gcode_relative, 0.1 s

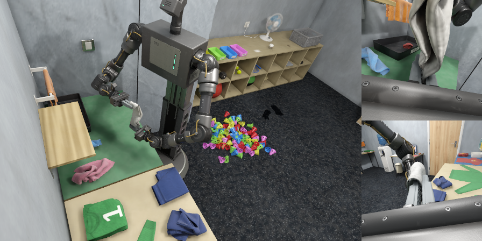R 390 -11 1150, 0 100 0, 98 0 18, 5. L 369 -29 960, 0 -100 0, -100 0 0, 4. Base. Camera 1132 701 2058, -65 -33 -69, -57 81 15

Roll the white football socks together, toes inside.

T1 G91 G1 X0.0 Y0.0 Z0.0 A-0.1 B1.8 C0.0 S0.0
T2 G91 G1 X0.0 Y0.0 Z0.0 A0.0 B0.0 C0.0 S0.1
